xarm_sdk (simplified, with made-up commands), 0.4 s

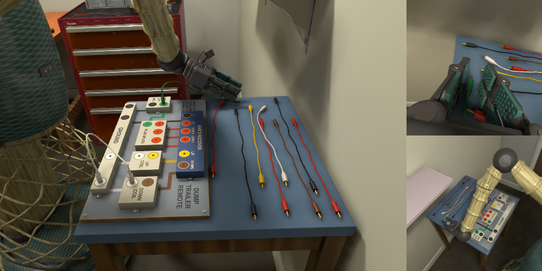R 724 192 44, 89 3 -45, 4 -100 0, 25. Camera 850 -690 493, -21 79 -58, 97 23 -3
arm.set_servo_cartesian([724.4, 192.0, 43.5, 179.5, -63.4, 2.7])
arm.set_gripper_position(191)

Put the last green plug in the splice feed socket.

arm.set_servo_cartesian([724.2, 192.5, 32.0, 179.5, -63.4, 2.7])
arm.set_gripper_position(190)
